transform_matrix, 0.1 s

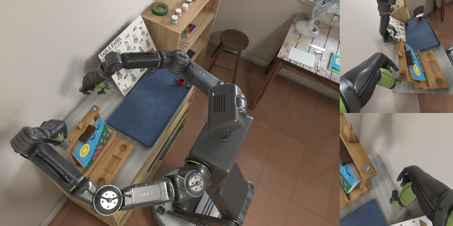R 609 72 310, 0 0 -100, 82 57 0, 18, tips 17 24 107, 17 70 108, 6 44 74, -10 40 66, -21 39 60. L 533 336 374, -2 0 -100, -37 93 0, 9, tips 15 -29 124, 15 -64 126, 6 -44 74, -10 -40 66, -21 -39 59. Base. Camera 46 554 1276, 19 -51 -84, -87 -49 10
right matrix: -0.570 0.822 -0.004 0.609 0.822 0.570 -0.001 0.072 0.001 -0.004 -1.000 0.310; gripper: 0.018; thumb: 0.017 0.024 0.107; index: 0.017 0.070 0.108; middle: 0.006 0.044 0.074; ring: -0.010 0.040 0.066; little: -0.021 0.039 0.060
left matrix: -0.930 -0.366 -0.022 0.533 -0.366 0.931 -0.005 0.336 0.022 0.004 -1.000 0.374; gripper: 0.009; thumb: 0.015 -0.029 0.124; index: 0.015 -0.064 0.126; middle: 0.006 -0.044 0.074; ring: -0.010 -0.040 0.066; little: -0.021 -0.039 0.059
base: 0.000 0.000 0.000

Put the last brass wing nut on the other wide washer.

right matrix: -0.569 0.822 -0.004 0.609 0.822 0.569 -0.001 0.072 0.001 -0.004 -1.000 0.310; gripper: 0.038; thumb: 0.019 0.007 0.123; index: 0.015 0.090 0.124; ring: -0.010 0.040 0.065
left matrix: -0.930 -0.366 -0.022 0.533 -0.366 0.931 -0.005 0.336 0.022 0.003 -1.000 0.374
